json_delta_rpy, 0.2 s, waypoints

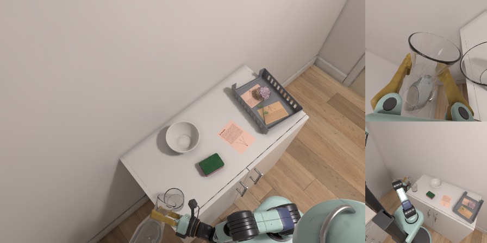R 362 306 949, 88 47 -8, 13 -39 -91, 53. Camera 137 300 1965, 39 -26 -88, -64 -77 -6

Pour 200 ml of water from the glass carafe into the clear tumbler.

{"arm": {"position": {"x": -2.8, "y": 0.4, "z": -11.3}, "rotation": {"roll": 5.0, "pitch": 1.9, "yaw": 0.1}, "grip": 0.43}}
